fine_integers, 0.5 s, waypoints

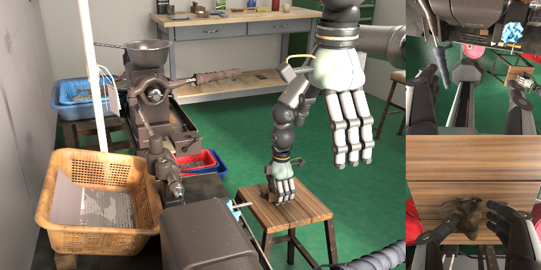R 253 -572 580, 1 0 -100, -8 100 0, 50, tips 0 -35 145, 23 33 147, 0 33 147, -23 33 147. L 481 -64 1081, 0 0 -100, 0 -100 0, 126, tips 0 76 145, 23 -74 147, 0 -74 147, -23 -74 147. Camera 832 394 1342, -27 -86 -43, -95 31 -2
25252,-57217,58050,-1208,31300,23,4974,0,-3453,14485,2303,3289,14658,0,3291,14655,-2303,3293,14663,48104,-6380,108076,-31394,12,30,12610,0,7575,14485,2303,-7408,14653,0,-7408,14653,-2303,-7408,14653

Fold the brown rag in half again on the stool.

25175,-57230,60609,-1209,31301,27,4979,0,-3476,14481,2303,3269,14651,0,3266,14649,-2303,3256,14658,48097,-6387,108082,-31401,13,19,12610,0,7575,14485,2303,-7408,14653,0,-7408,14653,-2303,-7408,14653
